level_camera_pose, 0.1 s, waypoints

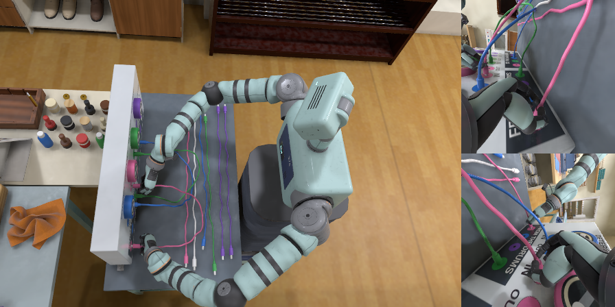R -181 1218 423, -57 82 -2, 4 0 -100, 1, tips 15 28 90, 15 47 92, 6 37 61. L -173 1333 229, -58 82 -3, 5 0 -100, 1, tips 15 -28 91, 16 -47 92, 5 -37 62. Base. Camera 1382, 11 90 43, 99 -12 0
R455805356443582498504500400001t500500500i500500500m500500500 L457833307442582497505500400001t500500500i500500500m500500500 B500500500

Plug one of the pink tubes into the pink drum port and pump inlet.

R453805356443582498503500400000t501509495i502490494m500500497 L455833307442582497505499400000t501491495i502510494m500500496
